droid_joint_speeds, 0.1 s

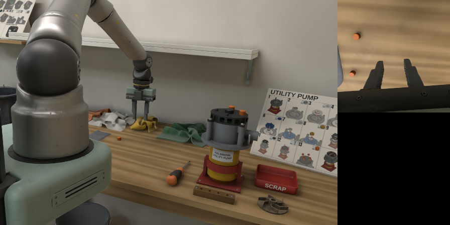R joints -42 56 -37 89 41 50 -28, 593 178 130, 0 0 -100, 31 -95 0, 37. Torso joints 583. Base. Camera -325 -480 448, 84 48 -25, 51 -86 7

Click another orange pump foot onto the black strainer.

[-0.15, 0.39, 0.22, -0.47, -0.05, -0.08, 0.14, 0.67, 0.000, 0.000, 0.000, 0.00]
